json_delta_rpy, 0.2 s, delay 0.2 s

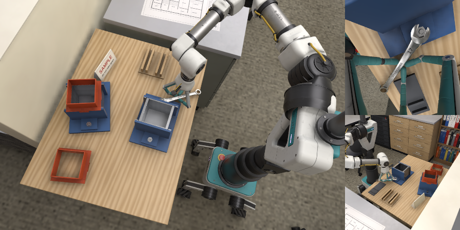R 451 -156 -9, 7 8 -99, 65 -76 -1, 14, tips 0 -17 166, 8 9 164, -8 8 164. Base. Camera 421 319 987, 2 -37 -93, -95 -31 10

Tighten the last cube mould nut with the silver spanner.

{"arm": {"position": {"x": -1.8, "y": -2.7, "z": 12.5}, "grip": 0.00}}
